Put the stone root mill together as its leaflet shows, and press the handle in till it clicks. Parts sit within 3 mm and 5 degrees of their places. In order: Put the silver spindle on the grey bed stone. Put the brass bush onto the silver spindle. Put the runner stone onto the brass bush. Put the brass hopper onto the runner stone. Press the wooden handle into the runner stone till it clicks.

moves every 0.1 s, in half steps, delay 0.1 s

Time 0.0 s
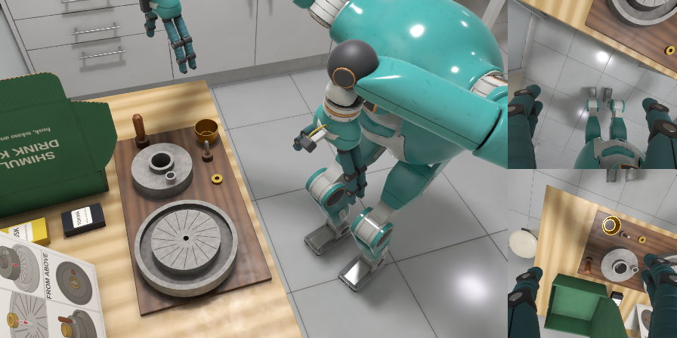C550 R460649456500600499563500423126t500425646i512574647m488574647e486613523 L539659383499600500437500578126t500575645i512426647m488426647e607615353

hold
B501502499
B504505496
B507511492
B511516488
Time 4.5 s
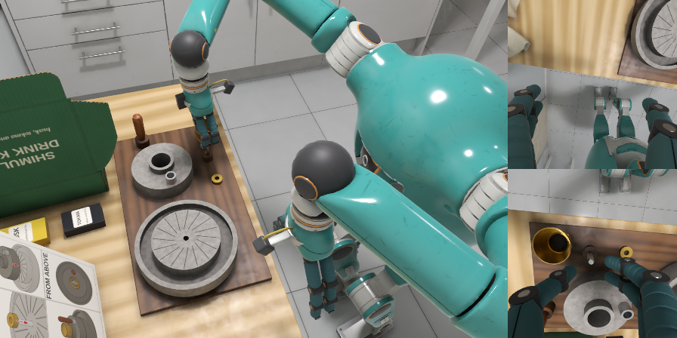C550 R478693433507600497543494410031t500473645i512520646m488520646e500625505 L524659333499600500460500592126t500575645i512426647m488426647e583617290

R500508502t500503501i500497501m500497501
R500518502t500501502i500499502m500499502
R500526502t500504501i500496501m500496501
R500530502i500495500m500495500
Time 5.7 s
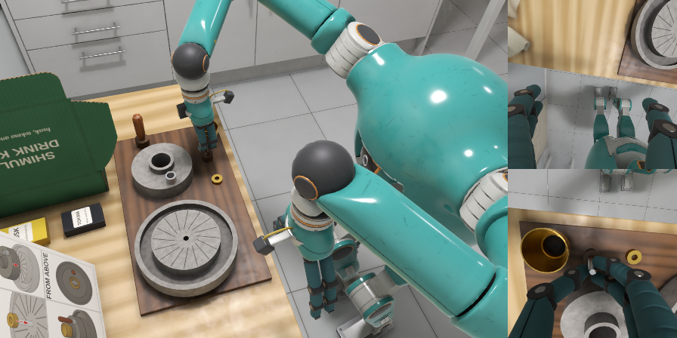C550 R478701434507600497543494410001t500488646i512508648m488504647e499627505 L524659333499600500460500592126t500575645i512426647m488426647e583617290

Rt500506497
Rt500507498i500492497m500497499
hold
Ri500491497
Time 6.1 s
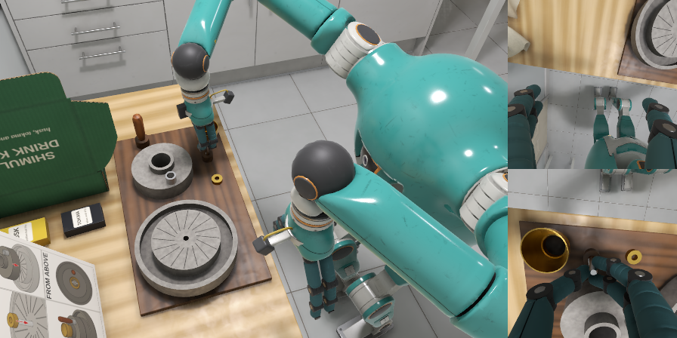C550 R478701434507600497543494410000t500490645i512508647m488502644e499627505 L524659333499600500460500592126t500575645i512426647m488426647e583617290

hold
R500496500t500506497i500490496
R500486500
R498472498
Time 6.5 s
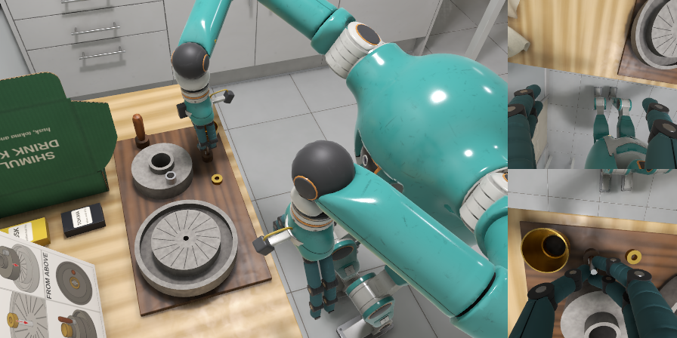C550 R478700434507600497543494410000t500490645i512508647m488501645e499627505 L524659333499600500460500592126t500575645i512426647m488426647e583617290

R499454494
R499444484e502476486
R496454453
R493470422
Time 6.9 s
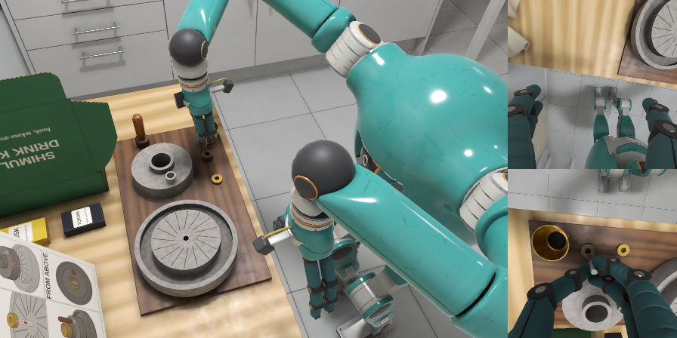C550 R478690431507600497543494410000t500490645i512508647m488501645e499624504 L524659333499600500460500592126t500575645i512426647m488426647e583617290

R489482405
R490488401
R492490401
R490490403
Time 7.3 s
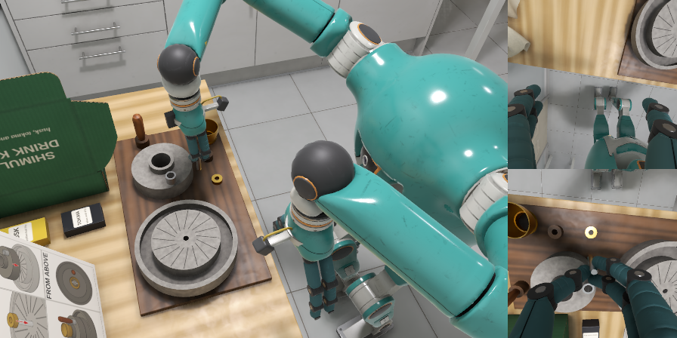C550 R476686408507600497543495410000t500490645i512508647m488501645e492620481 L524659333499600500460500592126t500575645i512426647m488426647e583617290

R490490401e489490405
R489490403
R491488403
R491490405
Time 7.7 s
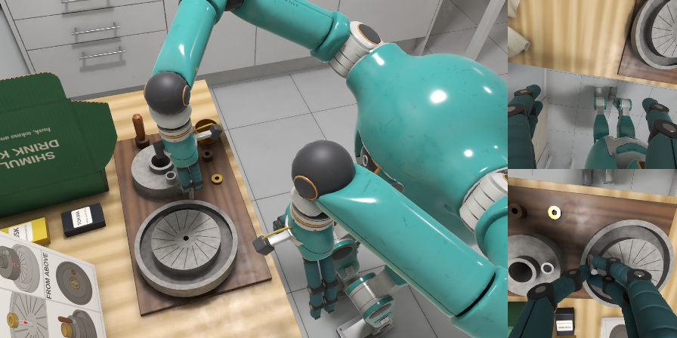C550 R474683386507600498543495410000t500490645i512508647m488501645e490619459 L524659333499600500460500592126t500575645i512426647m488426647e583617290

R490492411
R493496422
R494508448
R498516475
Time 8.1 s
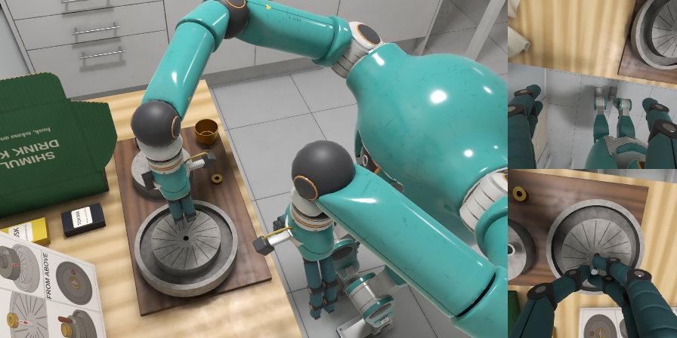C550 R472683370507600497543495410000t500490645i512508647m488501645e491622442 L524659333499600500460500592126t500575645i512426647m488426647e583617290

R497512491
hold
hold
hold
R502506502497500495500
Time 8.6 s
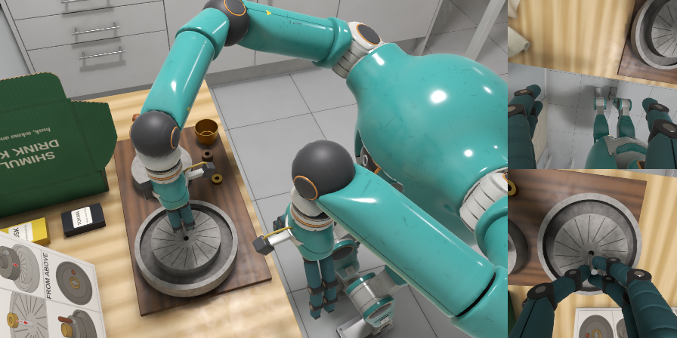C550 R472685368507600497543494410000t500490645i512508647m488501645e491623441 L524659333499600500460500592126t500575645i512426647m488426647e583617290

R504512503493500493500
R504514503
R502510500t500505498i500489495
R500512500
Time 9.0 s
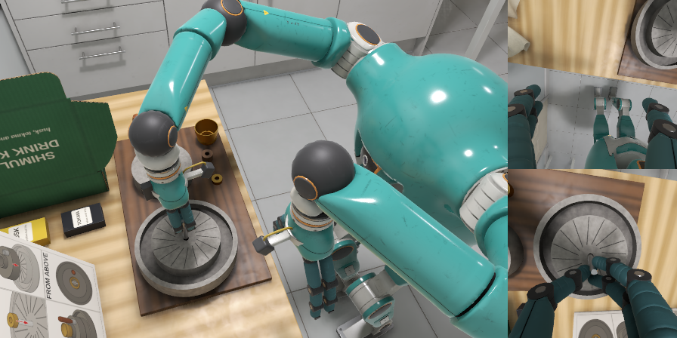C550 R473687369510599494543490410000t500490645i512508647m488501645e490625443 L524659333499600500460500592126t500575645i512426647m488426647e583617290

R500516500
R500522500
R500526500
R502522500
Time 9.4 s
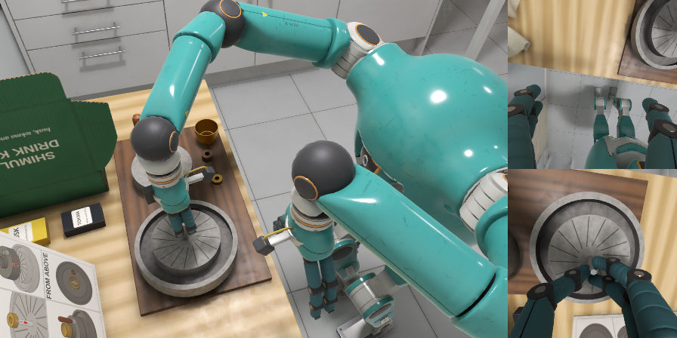C550 R472691369510599494543490410000t500490645i512507647m488501645e489627443 L524659333499600500460500592126t500575645i512426647m488426647e583617290

R500516500
R500510500
R500508500
hold
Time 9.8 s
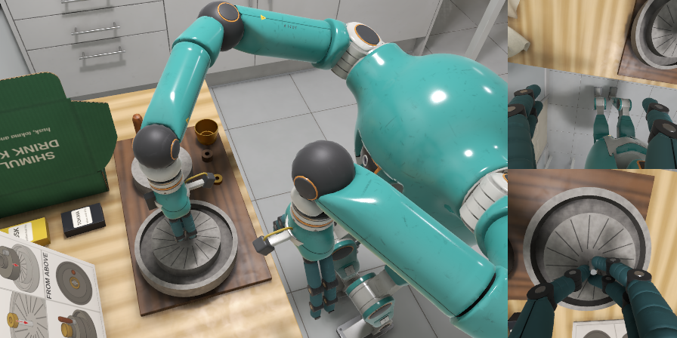C550 R473694369510599494543490410000t500490645i512507647m488501645e489628443 L524659333499600500460500592126t500575645i512426647m488426647e583617290

R500502500
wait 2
R500500500t500503499i500495498
R500496500t500499500i500499500
R500482500t500498500i500502500m500502500
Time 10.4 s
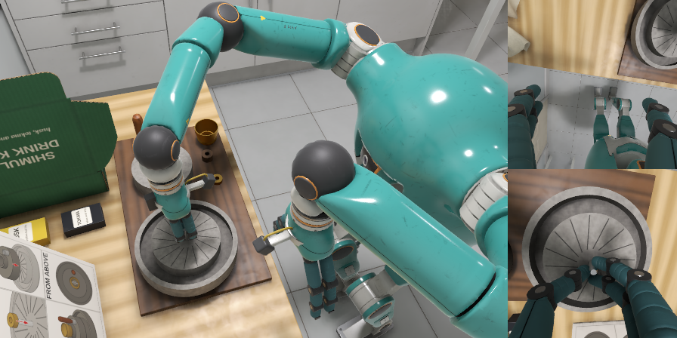C550 R473695369510599494543490410000t500489645i512508647m488501645e489628443 L524659333499600500460500592126t500575645i512426647m488426647e583617290

R500468502t500497500i500503500m500503500
R504454515t500497499i500504499m500505500
R509450530500498502500t500493500i500509499m500512501
R517476556502496502500t500485500i500516500m500521502
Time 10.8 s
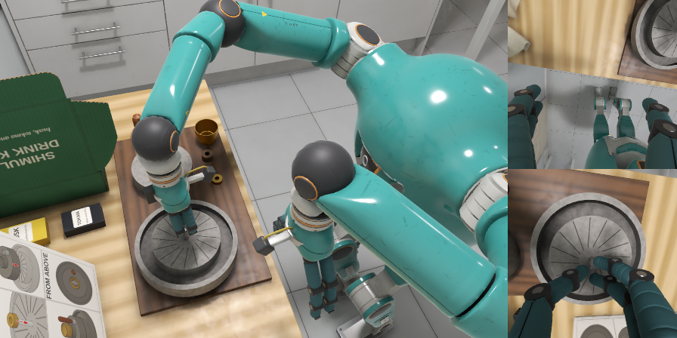C550 R473687371510599494543490410005t500486645i512511647m488504644e490623447 L524659333499600500460500592126t500575645i512426647m488426647e583617290

R522508577501494504500t500479500i500521500m500526502e498478577
R524528587503494505500t500486500m500520501
R526530587503492505500m500512500
R527532585503492505500
